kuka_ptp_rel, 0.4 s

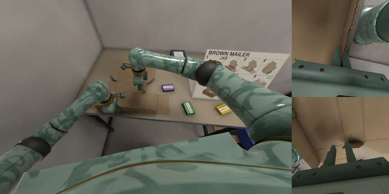R joints 73 13 -79 79 101 -109 23, 503 -41 877, 0 0 -100, 97 -25 0, 26. L joints 36 28 -50 105 86 -114 -14, 402 111 807, -3 -20 -98, -97 25 -2, 3. Torso joints 338. Base. Camera 132 -12 1359, 51 -9 -85, -17 -98 0

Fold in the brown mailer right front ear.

R: PTP_REL {A1 1.02, A2 8.18, A3 -4.56, A4 23.51, A5 3.19, A6 -2.03, A7 17.06}
R: GRIP(42.2)
L: GRIP(0.1)
